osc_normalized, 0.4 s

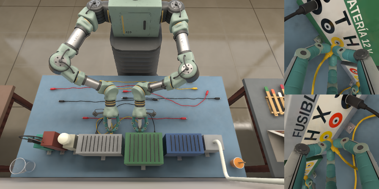R 634 -141 55, 80 0 -60, -60 0 -80, 8, tips 0 -9 144, 12 5 146, -12 5 146. L 635 26 54, 80 1 -60, 60 0 80, 8, tips 0 10 145, 12 -4 146, -12 -4 145. Base. Camera 861 31 1007, -44 1 -90, 0 100 1

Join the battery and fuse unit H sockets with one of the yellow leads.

[0.055, -0.003, 0.003, 0.000, 0.000, 0.000, 1.00, 0.000, 0.000, 0.000, 0.000, 0.000, 0.000, 0.000, 0.000, 0.000, 0.054, 0.002, 0.000, 0.000, 0.000, 0.000, 1.00, 0.000, 0.000, 0.000, 0.000, 0.000, 0.000, 0.000, 0.000, 0.000, 0.000, 0.000, 0.000]
